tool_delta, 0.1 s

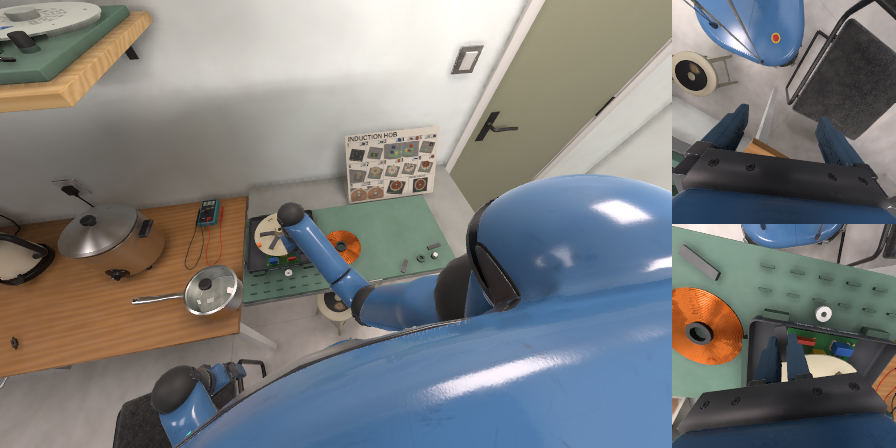R -123 722 374, 1 100 -1, -86 0 -52, 14. L -307 759 -14, 0 100 0, -79 0 -62, 94. Base. Camera 1620, 0 82 57, 100 0 0

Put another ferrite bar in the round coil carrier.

R452510487500500490486 L500500500 B500500500
